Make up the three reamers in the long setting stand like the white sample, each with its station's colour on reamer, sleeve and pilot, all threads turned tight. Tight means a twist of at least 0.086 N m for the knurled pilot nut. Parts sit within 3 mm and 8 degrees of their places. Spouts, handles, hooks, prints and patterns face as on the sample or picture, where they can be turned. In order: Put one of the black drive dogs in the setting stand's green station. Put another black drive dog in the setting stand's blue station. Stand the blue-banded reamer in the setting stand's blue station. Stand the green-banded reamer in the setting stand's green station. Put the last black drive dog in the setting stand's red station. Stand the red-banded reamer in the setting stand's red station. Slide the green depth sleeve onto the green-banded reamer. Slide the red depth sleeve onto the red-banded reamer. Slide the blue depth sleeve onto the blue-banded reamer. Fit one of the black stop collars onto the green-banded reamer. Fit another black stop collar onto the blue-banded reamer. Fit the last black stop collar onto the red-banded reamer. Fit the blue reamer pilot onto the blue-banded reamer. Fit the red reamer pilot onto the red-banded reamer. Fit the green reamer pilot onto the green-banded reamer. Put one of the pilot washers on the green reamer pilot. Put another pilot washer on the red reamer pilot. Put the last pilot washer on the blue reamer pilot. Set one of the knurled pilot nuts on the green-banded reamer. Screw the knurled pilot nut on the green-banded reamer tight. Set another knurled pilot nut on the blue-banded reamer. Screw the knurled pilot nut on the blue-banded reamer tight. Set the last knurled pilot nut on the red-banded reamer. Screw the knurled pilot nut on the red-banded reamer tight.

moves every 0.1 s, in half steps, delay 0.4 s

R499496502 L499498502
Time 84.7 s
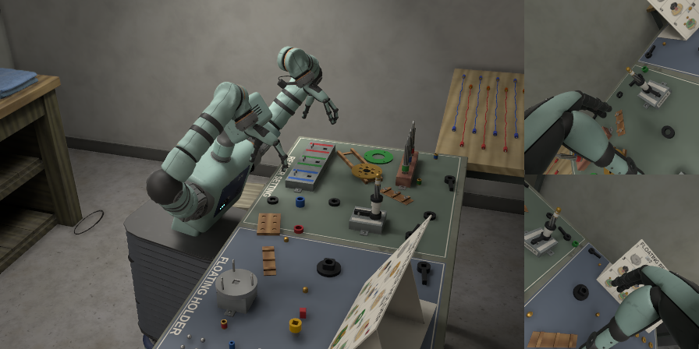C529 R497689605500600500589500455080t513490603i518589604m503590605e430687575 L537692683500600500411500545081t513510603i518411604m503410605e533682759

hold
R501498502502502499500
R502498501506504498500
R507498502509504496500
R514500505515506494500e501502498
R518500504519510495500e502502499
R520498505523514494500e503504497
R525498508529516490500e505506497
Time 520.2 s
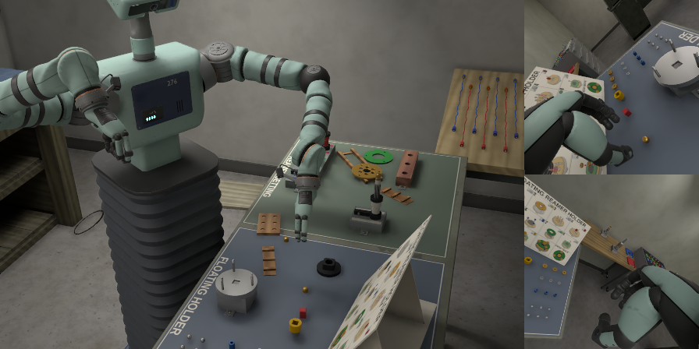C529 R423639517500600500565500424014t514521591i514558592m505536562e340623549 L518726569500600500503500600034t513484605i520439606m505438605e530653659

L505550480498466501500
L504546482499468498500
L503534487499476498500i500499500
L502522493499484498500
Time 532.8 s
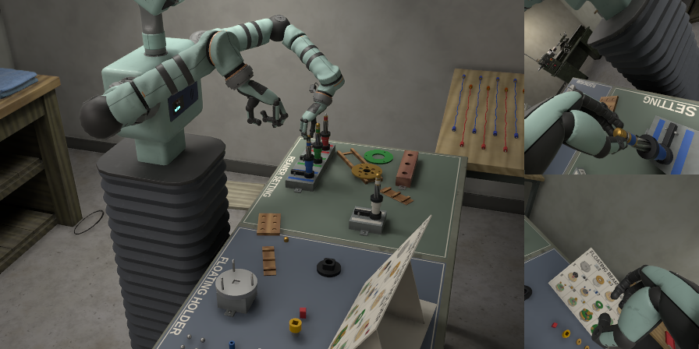C529 R497639554500600500594500466014t514521591i514558592m505536562e409623540 L530716702500600500552500586010t512472605i521449606m505451605e502640773

L498496499498442501500
L494496500498444501500e491496506
L494498500500440500500e487528520
L499496502500430500500e489544520
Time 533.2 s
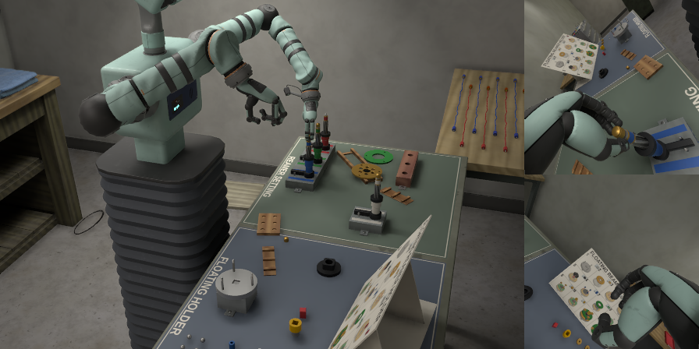C529 R497638554500600500594500466014t514521591i514558592m505536562e410623540 L531717703500600501481499598018t513476605i520445606m505446605e496632778

L501496504499424498500
L501496502499410498500
L501496498499396498500t500496500i500504500m500502500
L499498498500390500500t500494500i500507500m500505500
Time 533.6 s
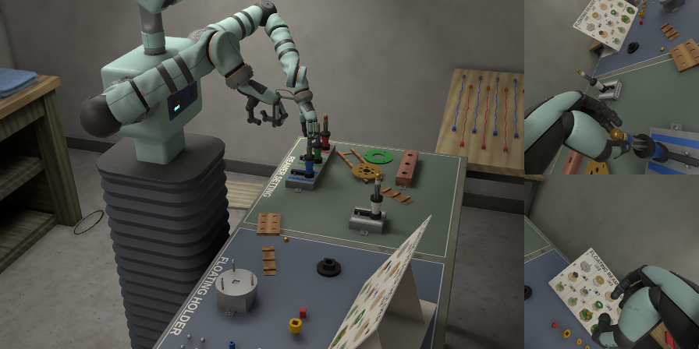C529 R497639553500600500594500466014t514521591i514558592m505536562e409623540 L530717703499600501440499580019t513477605i520445606m505445605e493636781

L499498498502394499500t500494499
L499496498501432498500t500494499i499507499m500505500
L499494498501480498500t500495500i499503499m500505500
L497496503502536501500t500501500m500501500
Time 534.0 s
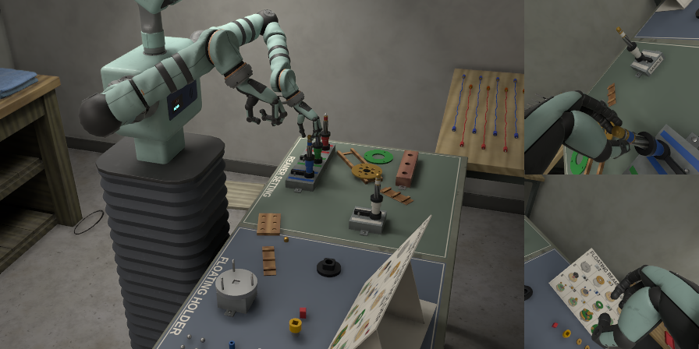C529 R497638554500600500594500466014t514521591i514558592m505536562e410623540 L530716703499600499402500522017t513475605i521446606m505446605e500644775

L497496505501584502500t501495498i499504499m500502499
L497496505500606500500t501489496i499507498m500503498
L497498503500612500500t501485494i499508497m500505497
L498498501500600500500t500487495
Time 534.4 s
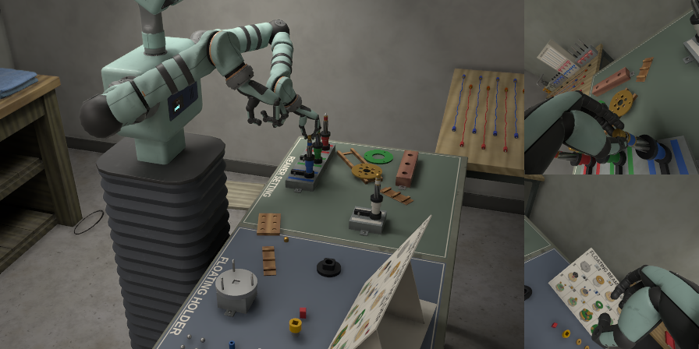C529 R497639553500600500594500466014t514521591i514558592m505536562e409623540 L531716702500600499401500487009t512472605i520451606m505451606e503646772

L500496500498584501500t500487495m499506497e486462508
L500496500498576501500t500487496i498506498
L500494500498570501500
L502494501498566499500
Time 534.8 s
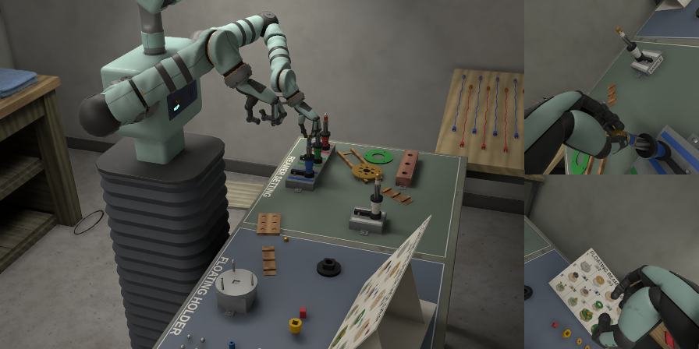C529 R497638554500600500594499466014t514521591i514558592m505536562e409623540 L530716703499600501419499559006t514470604i521453605m506451605e494639781

L502496501498564499500e509518496
L499496502500572500500
L496496501500592500500
L498494499498606501500
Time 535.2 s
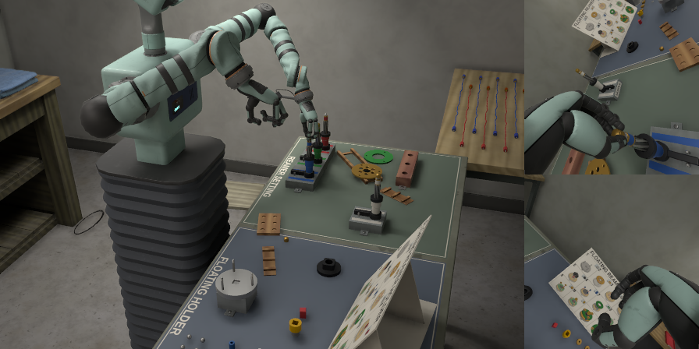C529 R497639553500600500594500466014t514521591i514558592m505536562e410624540 L530716703500600501463499593006t513470604i520453605m504450605e494634780

L499494496498610501500
L499496496500612500500
L498496499502612499500e552518429
L498494501502590499500t499488496i498507498
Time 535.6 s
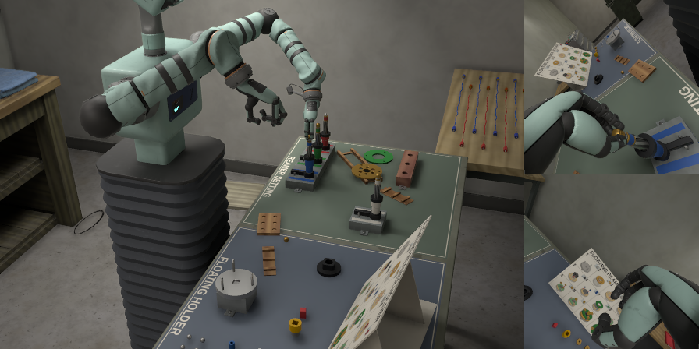C529 R497638554500600500594500466014t514521591i514558592m505536562e410624540 L530716703500600501523499597006t513470604i520453606m504450605e500642776

L498494501502546499500
hold
hold
hold
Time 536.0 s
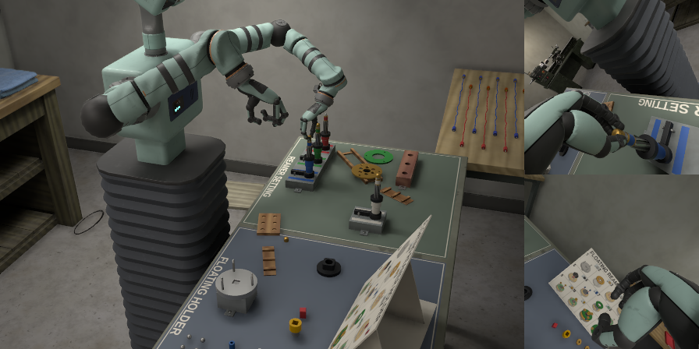C529 R497639554500600500594500466014t514521591i514558592m505536562e409624540 L531716703500600499587501549006t513470604i520453606m504450605e510647763

hold
hold
L498494499
L498494499
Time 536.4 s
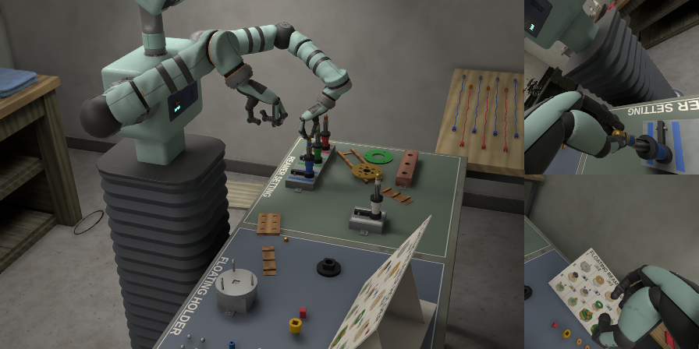C529 R497638554500600500594500466014t514521591i514558592m505536562e409624540 L531716703500600500592500539006t513470604i520453606m504450605e510647762

hold
hold
L496494501500454500500t500490497i499506498m500505498
L498494501500408500500t500496499i500502499m500502499
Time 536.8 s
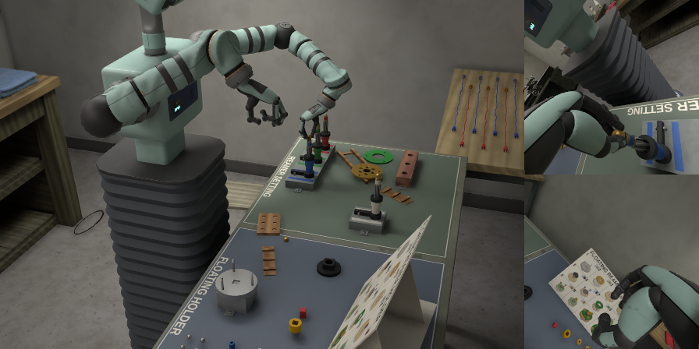C529 R497639554500600500594500466014t514521591i514558592m505536562e409624540 L531716703500600500592500539006t512470604i520453606m504450605e510647762

L499494502499392498500t501500500i500499500m500499500e452478569
L497496503499388498500t501501500i500498500
L497496503499388498500t501502500i500497500m500499500e453462550
L499496502499390498500t501502500i500497500m500499499
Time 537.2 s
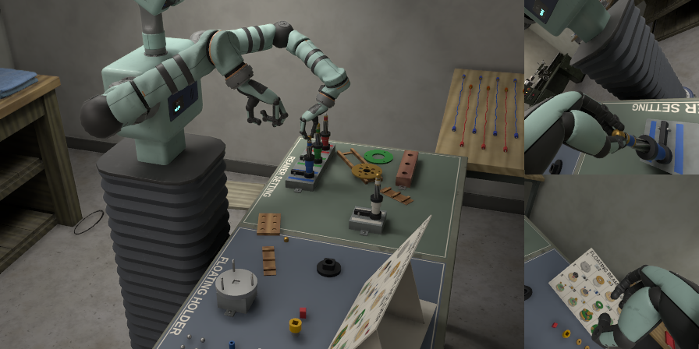C529 R497639553500600500594500466014t514521591i514558592m505536562e409624540 L531716702500600501574500567006t511471604i520454606m504450605e506646768

L500496500498406499500t500505499i499494500m500495499
L499496498496426499500t500504500i500494500m500494500e484466508
L498498499498436501500t500503500m501497501
L494498500499434502500m501500501e488512511
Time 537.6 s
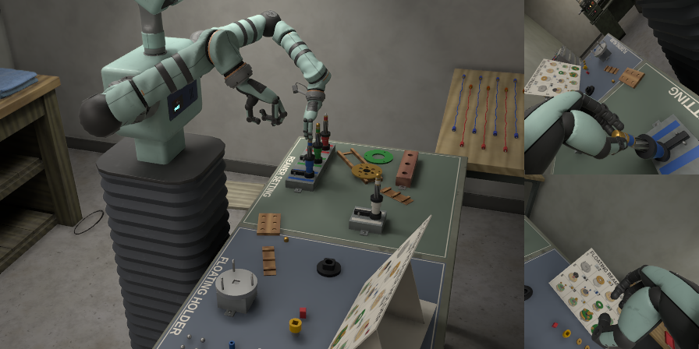C529 R497638554500600500594500466014t514521591i514558592m505536562e409623540 L531716703500600502500498600011t512473605i520450606m504448605e496638779

L496496499500428500500m501502500e490536515
L499496502499422498500
L501496502499412498500
L502496499499398498500t500499500i500502500m500501500
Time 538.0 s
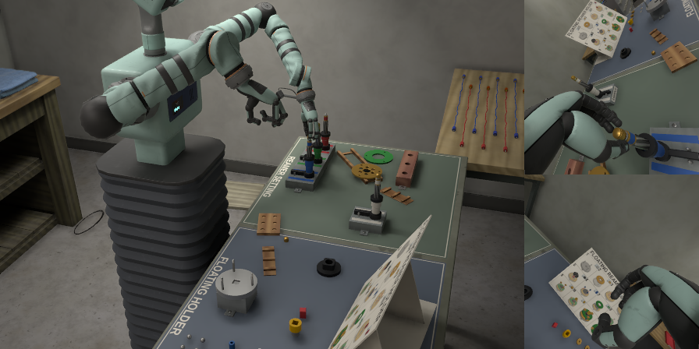C529 R497639553500600500594500466014t514521591i514558592m505536562e410624540 L530716702499600501450499586020t512476604i520445606m505443606e493635781

L501496498499390498500t500495500i500506500m500505500
L499498498499390498500i500506500
L498498499501422498500t500495500i500507500m500505500
Lt500495500i500507500m500505500
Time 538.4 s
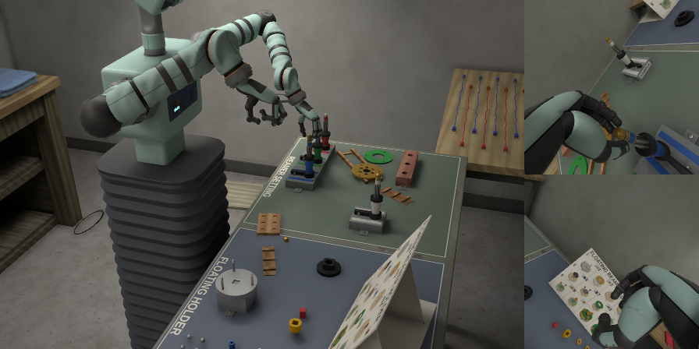C529 R497638554500600500594500466014t514521591i514558592m505536562e410624540 L530716703499600500407499536019t512477604i520445606m506445605e496643779

L497498503502524501500t501500500i500502499m500505500
L495498505501576502500t501498499i499504498m500501499
L495498505500604500500t501492497i499505498m500502498
L497498505500612500500t501486496i498507498m499503498
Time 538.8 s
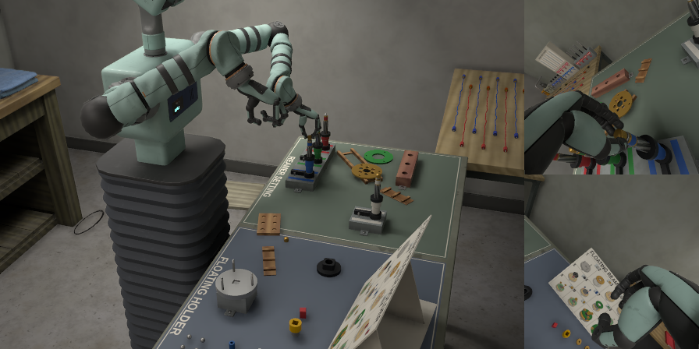C529 R497639553500600500594500466014t514521591i514558592m505536562e410624540 L531716702501600499402501482009t512472605i521451606m506450606e505649770

L499498502498604501500t501484495i498507498m499505498
L502498499498588501500t500486495i498507497e484462510
L502498499498580501500i498508497m500506497
L502496499498576501500
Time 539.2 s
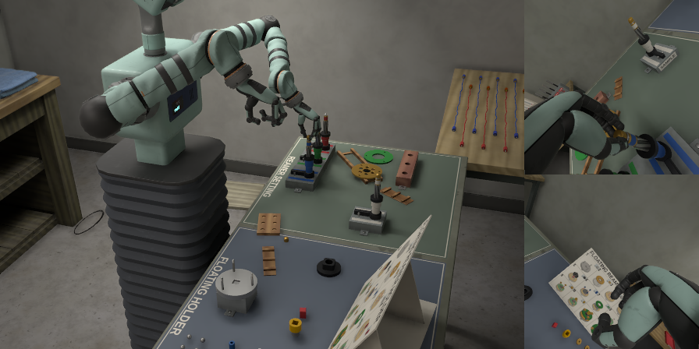C529 R496638554501600500594499466014t514521591i514558592m505536562e410624540 L530716703500600501412499548007t513472604i520453606m505452605e495643781

L502496501498570499500
L501496502498568499500e511516493
L501496502500580500500
L498496501500598500500
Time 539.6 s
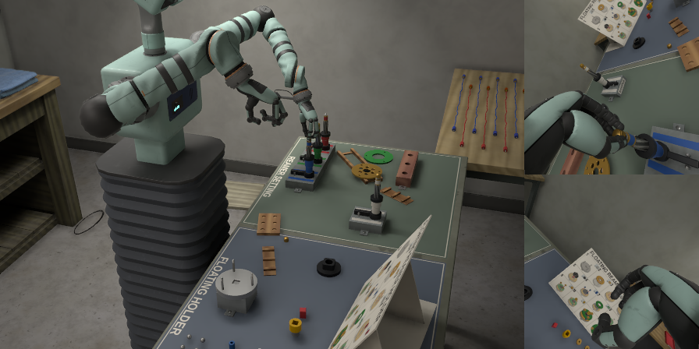C529 R497639554500600500594500466014t514521591i514558592m505536562e410624540 L530716703499600501457499590006t513471604i520453606m505451605e493636781

L497496497498608501500t499487496
L499496496498612501500
L499496498500612500500
L498496499502610499500t499488496i499507498
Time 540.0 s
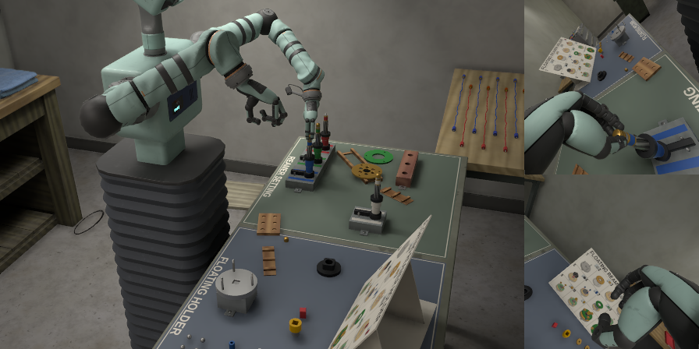C529 R497638554500600500594500466014t514521591i514558592m505536562e410624540 L531716703500600501517499599006t513471604i520453606m505451605e498642778

L498496499502552499500t500494498i500503499m500503499
L498496501502462499500t501500500i500499500m500499500
L495496505502408499500t500501500e461480556
L496496507500392500500t501502500i500498500m500498500
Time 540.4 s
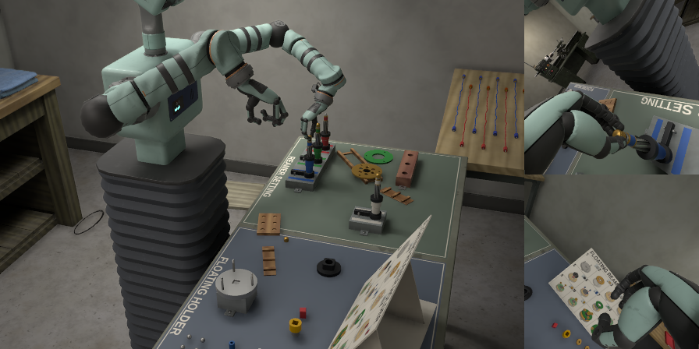C529 R497639554500600500594500466014t514521591i514558592m505536562e410624540 L531716703500600499585501553006t512471604i520453606m505451605e508649766

L499496504499388498500t501502500i500498500m500498500
L501500502501386498500t501503500i500496500m500497500
L500498500500398500500t500504500i499493500m500496500e469456525
L499496498498414499500t500502500i500495500
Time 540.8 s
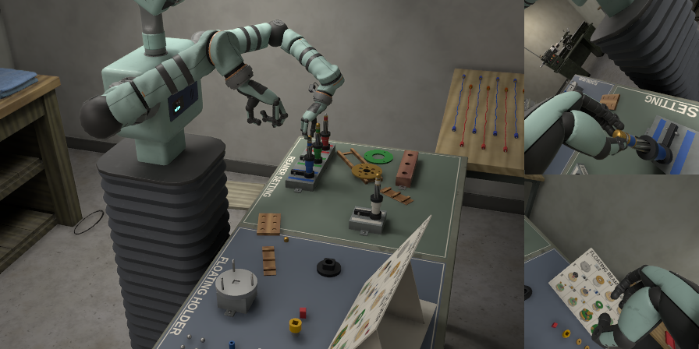C529 R497638554500600500594500466014t514521591i514558592m505536562e409623540 L530716703500600500549500587010t512473605i520452606m505449605e501646774

L497496497498426499500
L493496498498428501500e487506512
L496496499500424500500e490530515
L499496502499420498500
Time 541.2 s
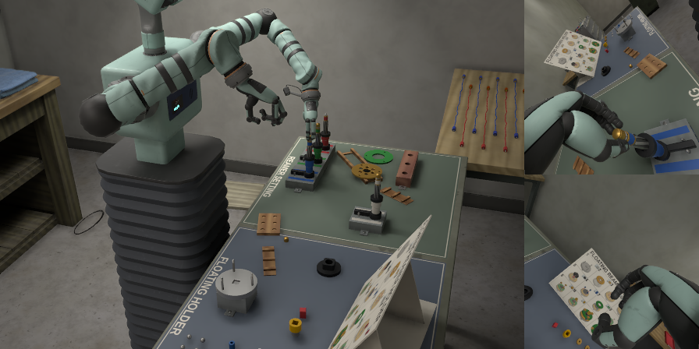C529 R497639554500600500594500466014t514521591i514558592m505536562e410624540 L531716703500600501475499597018t512476605i520446606m505445605e494638781

L501496502499410498500
L500498500499398498500t500498500i500503500m500501500
L502496499499390498500t500494500i500507500m500505500
L502498499499388498500
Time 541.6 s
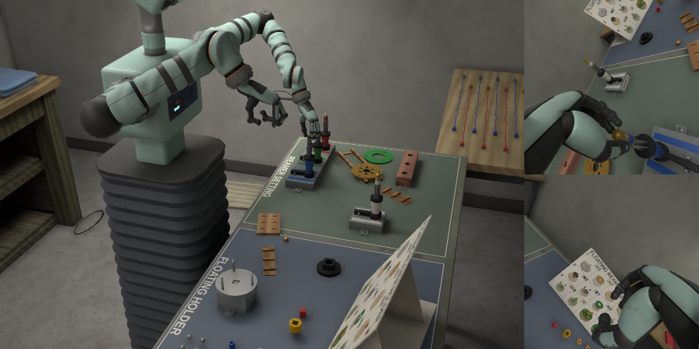C529 R497638554500600500594500466014t514521591i514558592m505536562e409623540 L530716703499600501427499568019t512476604i520445606m505445605e492641783

L499498498501422498500t500495500i500507499m500505500
Lt501500500i500502499m500506500
L497498503502526501500m500505500
L495498503501576502500m500506500
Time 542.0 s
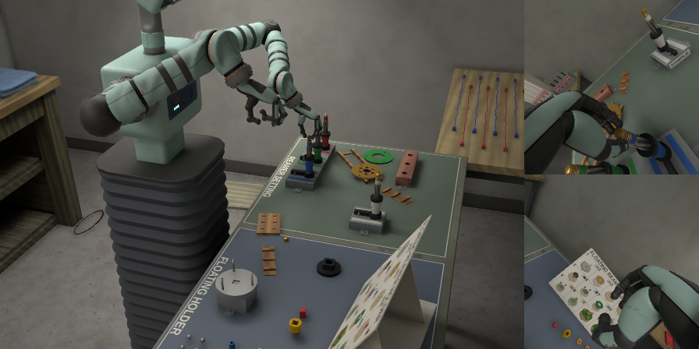C529 R497639554500600500594500466014t514521591i514558592m505536562e410623540 L531716703500600499400500495011t512473605i520450606m505448606e501652774

L495498505500604500500t501492498i499504499m500501499
L495498505500612500500t500487496i498506498m500501498
L499498502500604500500t500483494i498509497m500502497
L502496499498590501500t500485495m500504498e486460508
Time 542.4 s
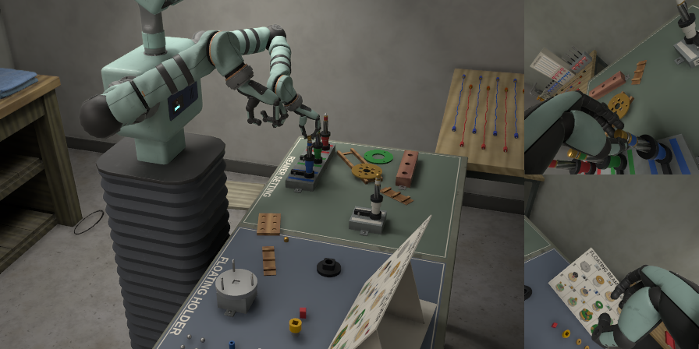C529 R497639553500600500594500466014t514521591i514558592m505536562e409623540 L531716702499600500400499508009t513474605i521451605m505453606e499651776

L501496498498582501500
L502496499498578501500t501487496m500505498
L502494501498576499500
L501496502498576499500e513522493
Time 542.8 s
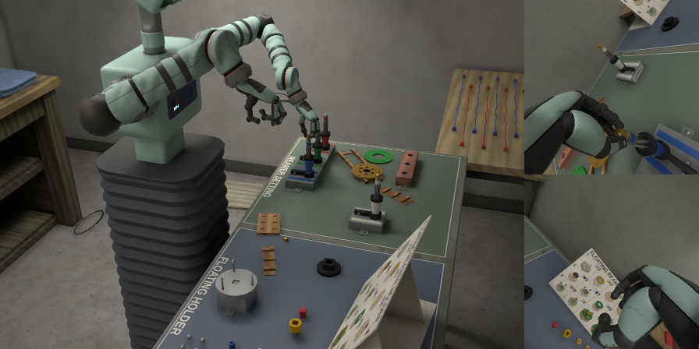C529 R497638554500600500594500466014t514521591i514558592m505536562e410624540 L530716703499600501434499575006t512470604i521451606m505453605e492642783

L498496501498588501500
L498496501498602501500
L498496499498610501500
L499496496500610500500
